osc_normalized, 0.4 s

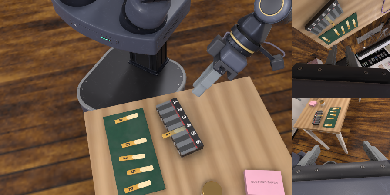R 413 -50 273, 26 73 -63, 89 -44 -14, 110. L 356 488 194, 56 -36 -75, 83 32 46, 22. Camera 753 631 781, -45 -33 -83, -53 85 -5

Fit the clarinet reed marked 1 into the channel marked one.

[0.000, 0.000, 0.000, 0.000, 0.000, 0.000, -1.00, 0.093, -0.076, -0.179, 0.457, -0.203, -0.642, 0.61]
